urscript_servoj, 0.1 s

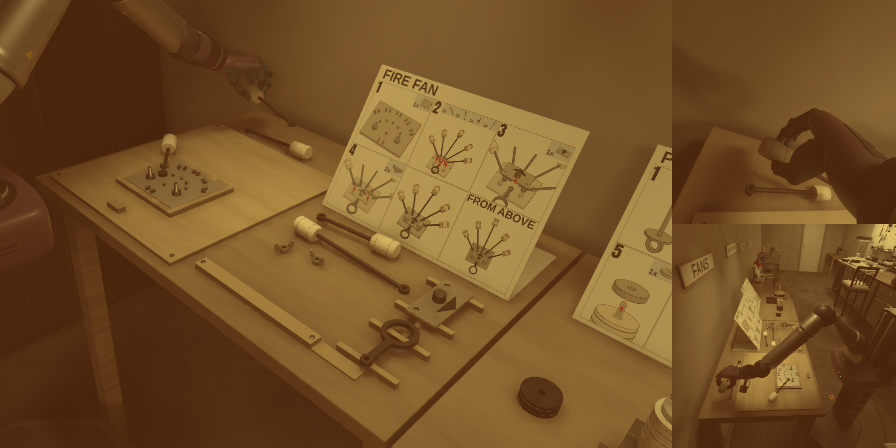R joints -14 52 6 75 83 -31 -64, 775 143 105, 39 -6 -92, 87 -29 39, 26, tips 15 25 124, 24 65 126, 7 66 125, -10 43 56, -22 42 51. Torso joints 666. Base. Camera -189 -896 612, 67 52 -53, 65 -76 7
servoj([-0.2529, 0.9046, 0.1034, 1.3046, 1.4423, -0.5430, -1.1141])
rq_move(186)
set_thumb([0.015, 0.025, 0.124])
set_index([0.024, 0.065, 0.126])
set_middle([0.007, 0.066, 0.125])
set_ring([-0.010, 0.043, 0.056])
set_little([-0.022, 0.042, 0.051])
set_torso([0.666])
set_base([0.000, 0.000, 0.0000])

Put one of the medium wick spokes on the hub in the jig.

servoj([-0.3591, 0.8533, 0.1178, 1.3942, 1.6848, -0.9460, -1.0547])
rq_move(226)
set_thumb([0.017, 0.044, 0.119])
set_index([0.023, 0.054, 0.123])
set_middle([0.006, 0.058, 0.123])
set_ring([-0.011, 0.042, 0.056])
set_little([-0.021, 0.041, 0.051])
set_base([0.000, 0.000, -0.0001])
